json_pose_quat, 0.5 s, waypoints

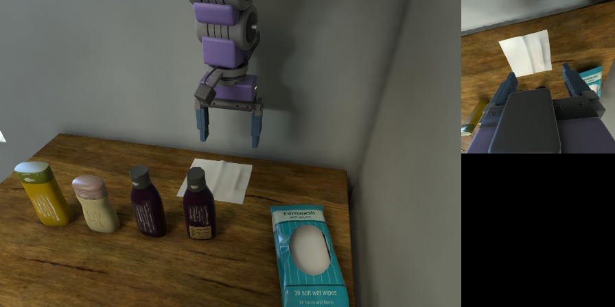R 625 136 119, -1 0 -100, 45 -89 0, 94. Camera 223 -217 483, 60 52 -61, 65 -76 -2
{"arm": {"position": [0.625, 0.136, 0.119], "rotation": [0.001, 0.973, 0.232, -0.006], "gripper": 0.094}}

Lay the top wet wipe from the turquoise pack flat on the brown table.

{"done": true}
